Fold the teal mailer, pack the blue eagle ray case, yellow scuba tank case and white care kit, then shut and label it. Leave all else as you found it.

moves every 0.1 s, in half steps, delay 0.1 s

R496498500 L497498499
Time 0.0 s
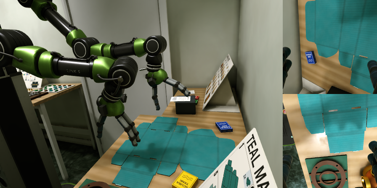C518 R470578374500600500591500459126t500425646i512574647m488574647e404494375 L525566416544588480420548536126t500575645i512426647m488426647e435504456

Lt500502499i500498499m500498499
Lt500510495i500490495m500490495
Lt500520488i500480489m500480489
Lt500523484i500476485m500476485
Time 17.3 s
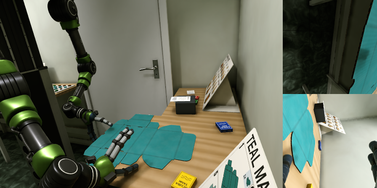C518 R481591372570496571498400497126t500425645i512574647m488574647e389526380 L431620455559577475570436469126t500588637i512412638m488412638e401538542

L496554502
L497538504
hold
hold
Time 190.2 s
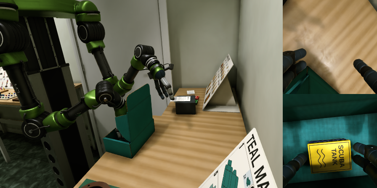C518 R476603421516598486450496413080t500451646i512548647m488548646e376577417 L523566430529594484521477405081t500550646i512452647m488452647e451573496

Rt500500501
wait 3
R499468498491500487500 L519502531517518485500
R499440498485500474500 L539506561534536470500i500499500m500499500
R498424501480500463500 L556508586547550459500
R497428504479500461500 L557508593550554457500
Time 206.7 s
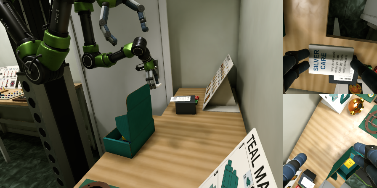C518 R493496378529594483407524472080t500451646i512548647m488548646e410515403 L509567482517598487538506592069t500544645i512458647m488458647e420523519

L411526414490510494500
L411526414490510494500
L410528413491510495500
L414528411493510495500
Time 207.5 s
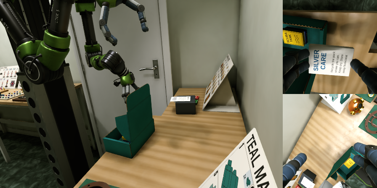C518 R493496378529594483407524472080t500451646i512548647m488548646e410515403 L482576453523595477548509587069t500544645i512458647m488458647e422522528

L457532385498506492500
L475534381502504490500
L493532377506500490500
L505530384508498489500
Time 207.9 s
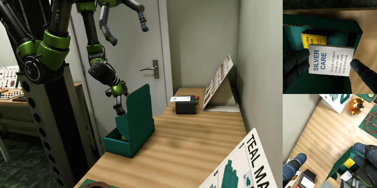C518 R493496378529594483407524472080t500451646i512548647m488548646e410515403 L475583430529593477551505586069t500544645i512458647m488458647e430523512

L507518419
L505508460503498496500
hold
hold
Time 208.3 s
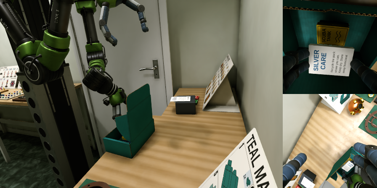C518 R493496377529594483407524472080t500451646i512548647m488548646e410515403 L477586420532593481550501587069t500544645i512458647m488458647e432522500

hold
hold
hold
hold
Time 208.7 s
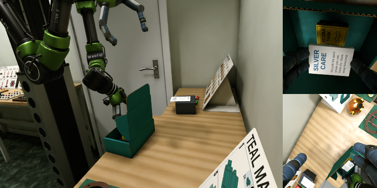C518 R493496378529594483407524472080t500451646i512548647m488548646e410515403 L477586420532593480550501587069t500544645i512458647m488458647e432522500

L499502503
hold
hold
L499498503
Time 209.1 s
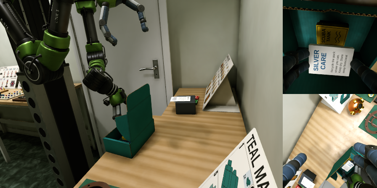C518 R493496377529594483407524472080t500451646i512548647m488548646e410515403 L477586420532593480550501587069t500544645i512458647m488458647e432522500

hold
hold
L496512502505500511500
L495524503512500521500
L496534502517500530500
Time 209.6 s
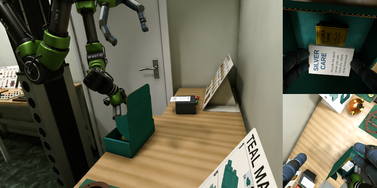C518 R493496377529594483407524472080t500451646i512548647m488548646e410515403 L476587420529594482550501587069t500544645i512458647m488458647e432522499

L498538501519500533500
L498542501519500533500
L499546503518500531500
L499540503515500526500
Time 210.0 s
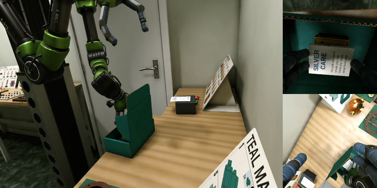C518 R493496377529594483407524472080t500451646i512548647m488548646e410515403 L476594421511599493550501587069t500544645i512458647m488458647e436521492

L499532503511500519500
L498518501
L496508502503500505500t500489499i500508499m500508500
Lt500496500i500503500m500503500
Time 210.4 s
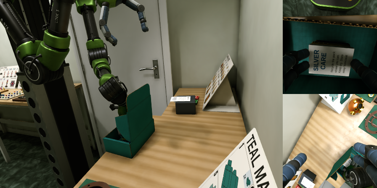C518 R493496377529594483407524472080t500451646i512548647m488548646e410515403 L475600421500600499550501587069t500544645i512458647m488458647e439518484

Lt500501500i500499500m500499500
L499500503t500502500i500498500m500498500
Lt500503500i500497500m500497500
Lt500504500i500496500m500496500
Lt500506500i500494500m500494500
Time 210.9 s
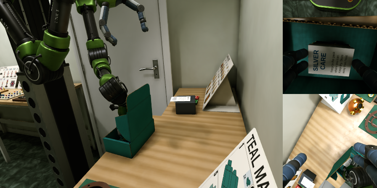C518 R493496377529594483407524472080t500451646i512548647m488548646e410515403 L475600421499600499550501587076t500547645i512455647m488455647e440518484

hold
hold
Lt500501500
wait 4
L499498503
hold
hold
hold
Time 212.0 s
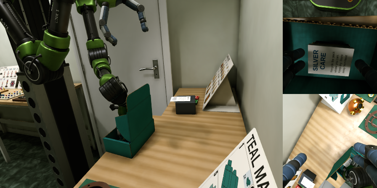C518 R493496377529594483407524472080t500451646i512548647m488548646e410515403 L475600421499600499550501587086t500552645i512449647m488450647e439518484

L498476501493500486500
L498454501485500474500
L496440502480500463500
L497442504477500462500
L497448504478500460500
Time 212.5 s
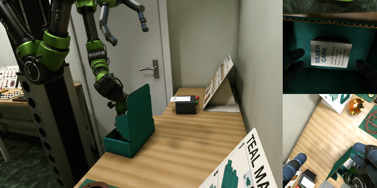C518 R493496377529594483407524472080t500451646i512548647m488548646e410515403 L476593421514599491550501587086t500552645i512449647m488450647e435521493

L499450503475496463500t500499500
L500450504464484476500t500495500i500503500m500503500
L499448507450470493500t500497500
L495442504440456505500t500496500i500503500m500503500
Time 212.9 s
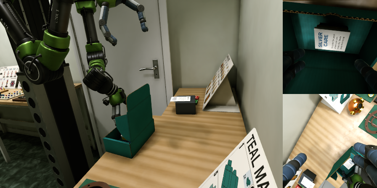C518 R493496377529594483407524472080t500451646i512548647m488548646e410515403 L476585421532592479548504588084t500551645i512450647m488450647e432522501

L491434500436450511500t500498500i500502500m500502500
L485428492438446515500t500496500i500502500m500502500
L482426486439444517500t500498500i500503500m500503500
L480424483442444517500t500496500
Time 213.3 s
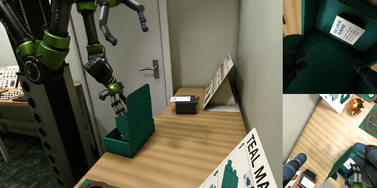C518 R493496378529594483407524472080t500451646i512548647m488548646e410515403 L475574420537582456521538590077t500547645i512453647m488453647e430523512

L483424479442442517500t500498500i500503500m500503500
L486424476443442519500t500497500
L491426473443442519500t500493500i500505500m500505500
L501434470445446520500t500498500i500501500m500501500
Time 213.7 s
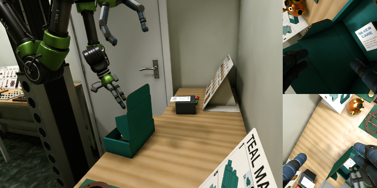C518 R493496377529594483407524472080t500451646i512548647m488548646e410515403 L472561416547569444487568573071t500544645i512456647m488456647e428523518

L509444469452452519500t500501500i500501500m500501500
L511464477469468513500
L505480488483484506500
hold
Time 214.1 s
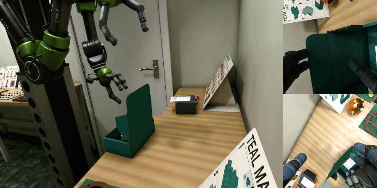C518 R493496377529594483407524472080t500451646i512548647m488548646e410515403 L474550411557558442461582542068t500542645i512458647m488458647e428523517

hold
hold
R479534499504494498500i500499500
R461572497508486498500m500499500 L498500501
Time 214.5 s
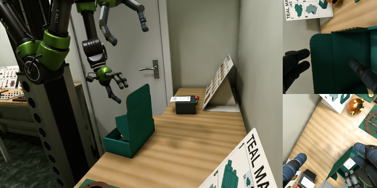C518 R493496377529594483407524472080t500451646i512548647m488548646e410515403 L474550411558557441460582540068t500543645i512458647m488458647e428523518

R444602494510482497500t500503500i500497500m500496500
R439606494512480497500t500502500i500498500m500498500
R440606496512482497500t500503500i500497500m500497500
R441606498512482497500t500499500i500499500m500499500
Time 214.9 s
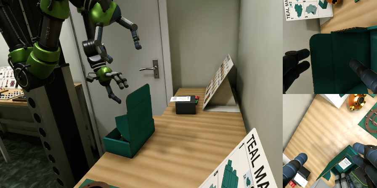C518 R486510377532594490410527465076t500452646i512546647m488546646e395520406 L474550410557557441460582540068t500543645i512458647m488458647e428523518

R442608500512482497500t500501500
R442608500512484497500i500499500m500499500
R444608499511484495500t500504500i500497500m500496500
R442608500511484495500t500502500i500499500m500499500
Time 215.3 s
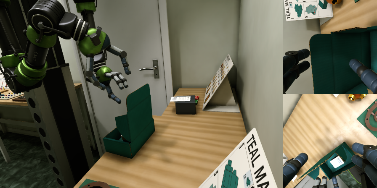C518 R476529376534594501415531458075t500453646i512545647m488545646e380523413 L474550410557557441460582541068t500543645i512458647m488458647e428523518

R443608501511484495500t500503500i500497500m500497500
R445610505511484495500t500500499i500499500m500500501
R446610509511484495500
R447610510511484495500t500501500
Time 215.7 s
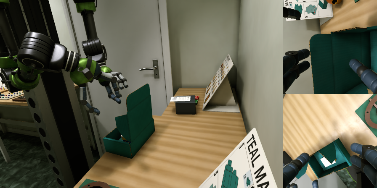C518 R466548376537592510420537452069t500456646i512543647m488542647e371523420 L474550410557557441460582541068t500543645i512458647m488458647e428523518

R450610516511484495500t500501500m500500499
R454610520510484493500i500499500m500500499
R460612528510484493500m500499499
R468610534510484493500t500501500m500499500
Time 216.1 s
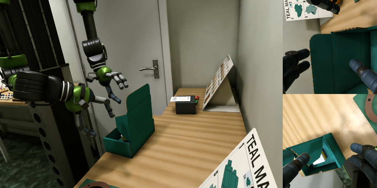C518 R458567379539590520427543448069t500457645i512543647m488543646e368523425 L474550410557557441460582541068t500543645i512458647m488458647e428523518

R477608545510484493500t500505500i500497500m500497500
R485598552508486494500t500501500i500499500m500499500
R493568541505490496500
R495534522
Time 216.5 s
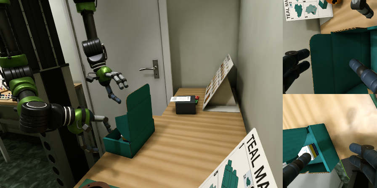C518 R454586386541587529434550444064t500459645i512541647m488541646e368523425 L474550410557557441460582541068t500543645i512458647m488458647e428523518

hold
hold
hold
R501516506
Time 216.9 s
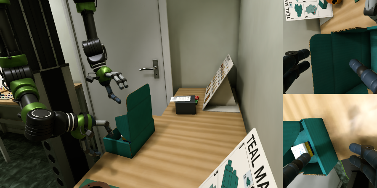C518 R453590388541586531436551443066t500458645i512541647m488541646e368523425 L474550410558557441460582541068t500543645i512458647m488458647e428523518

R501532511500502500500
R502540513
R500538509
R501532506
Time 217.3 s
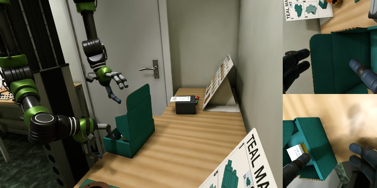C518 R454596390541586530435551443066t500458645i512541647m488541646e369523424 L474550410557557441460582541068t500543645i512458647m488458647e428523518

R500528504
R499520503
Rt500502501
Rt500504501
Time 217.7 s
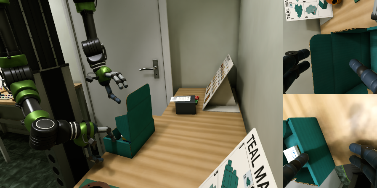C518 R454599390543585531436553444070t500454645i512541647m488541646e370523423 L473550410558557441460582541068t500543645i512458647m488458647e428523518

Rt500506501
Rt500507501
Rt500508501
R503516505t500508501
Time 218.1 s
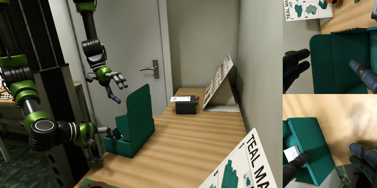C518 R454599389543584532437554444070t500454645i512541647m488541646e370523422 L474550410558557441460582541068t500543645i512458647m488458647e428523518

R501518506t500509501
hold
Rt500510501
Rt500511501
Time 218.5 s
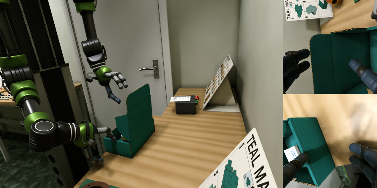C518 R453599389544584532437554444070t500454645i512541647m488541646e370523422 L473550410558557441460582540068t500543645i512458647m488458647e428523518

Rt500512501
Rt500513501
Rt500514501 L506500499
R503520505 L521502488503502501500
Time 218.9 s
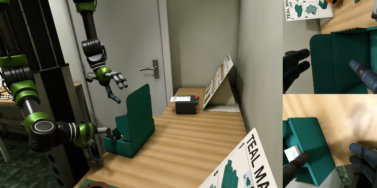C518 R454599390544584532437554444070t500454645i512541647m488541646e370523422 L473550411558557441460582540068t500543645i512458647m488458647e428523518

Rt500514501 L540504473504502503500
Rt500515500 L557504466
L560508464
R501522506t500516500 L547518473
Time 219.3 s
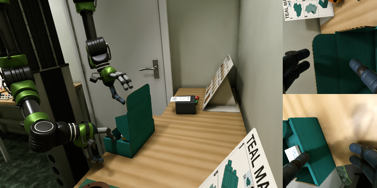C518 R454599390544584532437555444069t500455646i512541647m488541646e371523422 L480550406556558441460581542068t500543645i512458647m488458647e430523512

Rt500517500 L530532483
L516542492
Rt500518500 L510544497496500497500
L502536499482500482500
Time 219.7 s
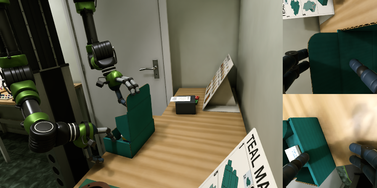C518 R454599390545583533438555444069t500455646i512541647m488541646e371523422 L485556403556558442460581542068t500543645i512458647m488458647e431523508

Rt500519499 L495528503465500466500
L488522503452500452500
Rt500520499 L487516504445500447500
L484518503442500446500
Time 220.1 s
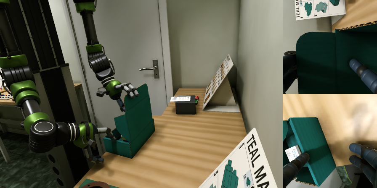C518 R454599390545583533438555445068t500455646i512541647m488541646e371523422 L484560403568528432481596521069t500543645i512456647m488458647e428523520

Rt500520499 L486520503445502447500i500503500
R500522504t500520498 L487530497450504453500
Rt500521498 L494540492458504460500t500498501i500501500
L497550488469504473500t500496500i500504500m500503500
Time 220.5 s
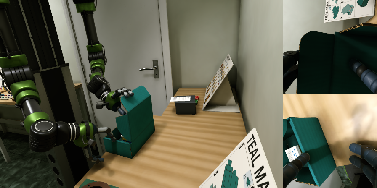C518 R454598390545583532437555445068t500456646i512541647m488541646e371523422 L482562404571492430506600495069t500542645i512455647m488457647e427522524

L502558490486504489500i500503500
Rt500521498 L507562492504504505500t500501500i500503500m500503500
L512564497524502522500t500505500m500502500
L506552499529500537500t500508500i500500499m500498500
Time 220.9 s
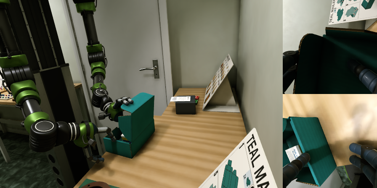C518 R454598390545583533438555445067t500457645i512541647m488541646e371523422 L483573403569486429510599490068t500539645i512454647m488454647e428523519

Rt500522498 L490532498516498555500t500509500i500501500
L475510499501496566500t500510500i500498500m500499500
L467490501491492573500t500506500m500501500
L464478504491492578500t500507500i500495500m500499500
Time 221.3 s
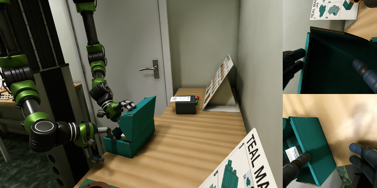C518 R454598390545583533438555445067t500457645i512541647m488541646e371523422 L481577403570510430481598496084t500550645i512451646m488447646e428523520

L464466509494494579500i500495500m500500501
Rt500523498 L469458513497496580500t500506500i500493500m500499501
L477450516499496579500m500500501
L487444515499496579500t500506500i500494500m500499501
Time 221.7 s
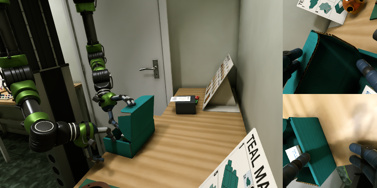C518 R454598390545583533438555445067t500457645i512541647m488541646e371523422 L474570405560542432436577491097t500557645i512444647m488441646e425522525

L499442516500496578500t500505500i500495500m500499501
Rt500523498 L511444513499498579500t500506500i500494500m500497501
L524454508499498579500t500506500i500494500m500495501
L532472502498496577500t500506500i500494500m500495500
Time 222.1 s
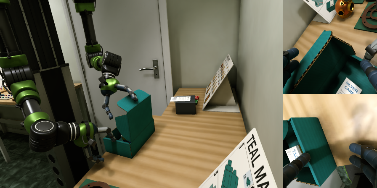C518 R454598390545583533438555445067t500457645i512541647m488541646e371523422 L474563408541562433412546489108t500563645i512438647m488438647e424523523

Rt500524497 L536498500499496576500m500496499
L521516506499496567500
L481518525501498544500i500499500
Rt500524498 L441516542
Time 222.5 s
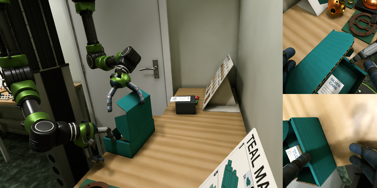C518 R454598390545583533438555445066t500458645i512541647m488541646e370523422 L477563409511574434401502486118t500568645i512433647m488432646e430523512

L416520557
R497522504 L420528559502496504500m500501501
L443538557508482507500
L474540546517466512500m500502501
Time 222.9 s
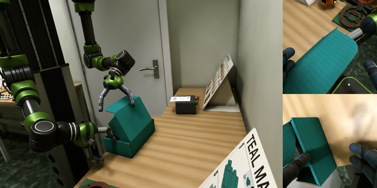C518 R454598390545583533438555445066t500458646i512541647m488541646e371523422 L465566418510575434401500485119t500568645i512433647m488431646e423523521

L506534530526450516500m500503501
R497522504 L522528518531446509500
L517528507534458488500
L509530500530476470500
